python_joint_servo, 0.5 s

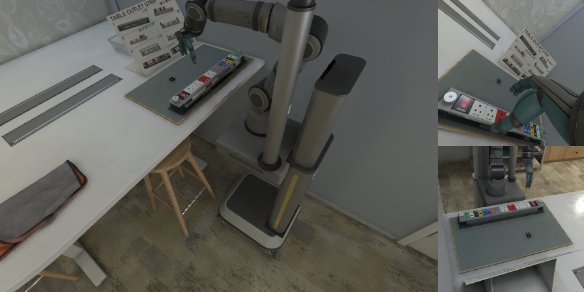R joints 10 -33 24 116 -8 63 35, 351 81 1212, 0 0 -100, 94 -33 -1, 70, tips 13 -2 105, 17 81 105, 4 80 105. Torso joints 584. Base. Camera -219 618 1607, 42 -48 -77, -80 -59 -6
arm.servo_j([0.167, -0.568, 0.414, 2.018, -0.131, 1.108, 0.614])
arm.gripper.move(0.070)
arm.move_thumb(0.013, -0.002, 0.105)
arm.move_index(0.017, 0.081, 0.105)
arm.move_middle(0.004, 0.080, 0.105)
torso.move(0.584)
base.move(0.000, 0.000, 0.000)

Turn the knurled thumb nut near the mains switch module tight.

finish()
